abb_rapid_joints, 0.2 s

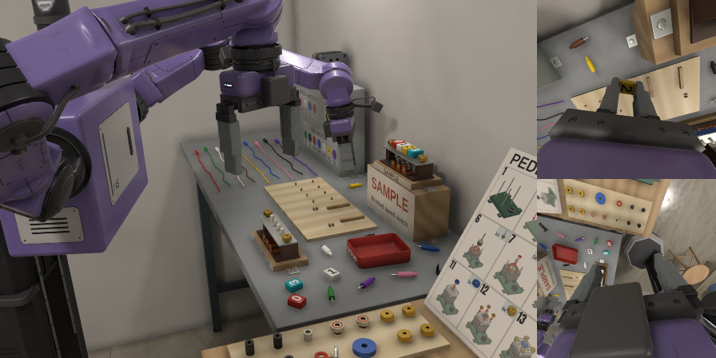R joints 155 54 53 110 87 121 -126, 410 -246 313, 1 0 -100, -76 -65 0, 94. L joints 121 46 46 84 90 77 -7, 600 313 100, 14 -3 -99, -20 -98 0, 27. Torso joints 697. Base. Camera 442 -968 545, -3 94 -35, 100 1 -6
T_ROB_R: MoveAbsJ [155.4,54.2,53.2,109.8,86.6,121.2,-125.7], vmax, fine, tool0;
T_ROB_R: g_MoveTo 94.0;
T_ROB_L: MoveAbsJ [121.3,45.6,46.3,83.7,90.1,77.5,-6.5], vmax, fine, tool0;
T_ROB_L: g_MoveTo 27.1;
Set_torso [696.9];
Set_base [0.0,0.0,0.0];

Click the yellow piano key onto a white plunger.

T_ROB_R: MoveAbsJ [155.5,54.2,53.2,109.8,86.5,121.3,-125.8], vmax, fine, tool0;
T_ROB_L: MoveAbsJ [124.9,44.3,44.8,89.7,89.2,77.8,11.0], vmax, fine, tool0;
T_ROB_L: g_MoveTo 17.8;
Set_base [-0.1,0.0,0.0];
